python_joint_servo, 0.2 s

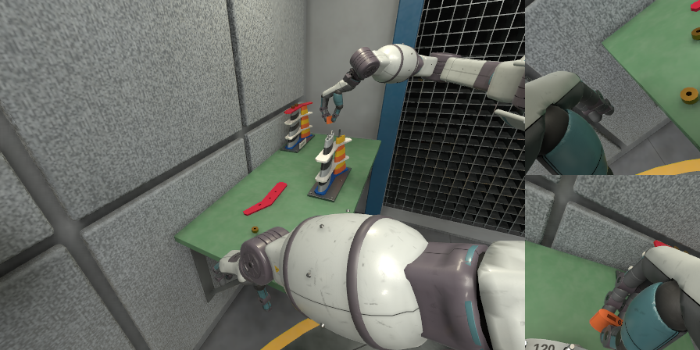R joints 115 94 -80 124 58 -90 78, 553 -576 1108, 1 -1 -100, 65 -76 1, 7, tips 22 46 152, 33 74 154, 9 72 153. L joints 121 29 -123 76 93 -26 16, 899 95 864, -1 0 -100, -83 56 1, 119, tips 21 14 152, 34 -128 154, 9 -130 155. Torso joints 458. Base. Camera 787 480 1422, 8 -87 -49, -100 -5 -8
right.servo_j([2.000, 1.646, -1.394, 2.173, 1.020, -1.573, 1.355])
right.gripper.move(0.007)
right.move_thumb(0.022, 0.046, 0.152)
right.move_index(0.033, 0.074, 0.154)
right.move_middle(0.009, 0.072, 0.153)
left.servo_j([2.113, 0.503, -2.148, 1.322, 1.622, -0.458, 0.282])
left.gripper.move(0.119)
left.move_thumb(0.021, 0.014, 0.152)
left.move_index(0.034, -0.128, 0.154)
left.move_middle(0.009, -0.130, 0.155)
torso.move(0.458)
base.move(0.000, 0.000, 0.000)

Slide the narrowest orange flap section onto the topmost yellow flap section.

right.servo_j([2.066, 1.722, -1.451, 2.212, 1.032, -1.562, 1.319])
right.gripper.move(0.000)
right.move_thumb(0.026, 0.077, 0.138)
right.move_index(0.030, 0.056, 0.147)
right.move_middle(0.008, 0.056, 0.146)
left.servo_j([2.113, 0.502, -2.147, 1.320, 1.622, -0.459, 0.281])
left.move_thumb(0.022, 0.014, 0.152)
left.move_index(0.034, -0.130, 0.154)
left.move_middle(0.009, -0.131, 0.155)
